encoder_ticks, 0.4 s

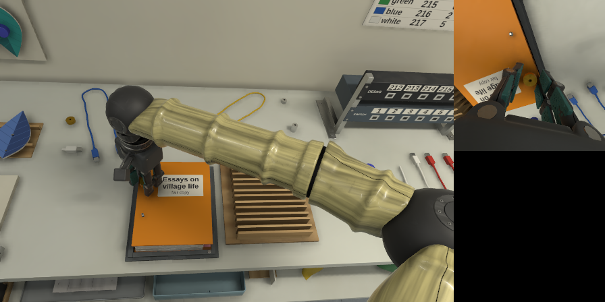R joints 92 3 80 104 89 80 -82, 539 260 880, 0 0 -100, -5 100 0, 35. Torso joints 634. Camera 306 -67 1522, 53 29 -80, 60 -79 11
3093,2080,2963,3229,3065,2963,1115,35,634

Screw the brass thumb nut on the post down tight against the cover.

3092,2080,2962,3229,3064,2963,1114,0,634
